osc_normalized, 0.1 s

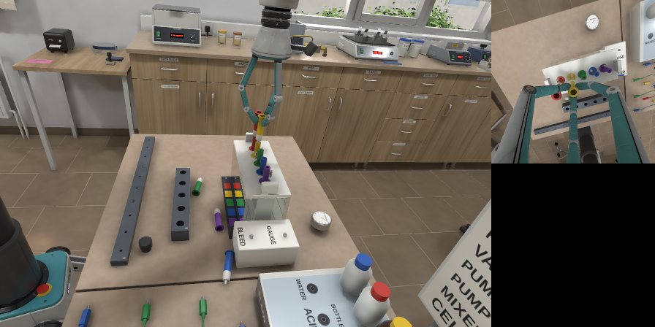R 712 -225 237, -3 -5 -100, -86 -51 5, 10, tips 0 -11 198, 10 5 199, -9 6 199. Base. Camera 409 -776 526, 37 75 -55, 92 -38 10

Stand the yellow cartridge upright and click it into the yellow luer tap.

[0.000, 0.000, -0.012, 0.000, 0.000, 0.000, 0.81, 0.000, 0.000, 0.000, 0.000, 0.000, 0.000, 0.000, 0.000, 0.000, 0.000, 0.000, 0.000]
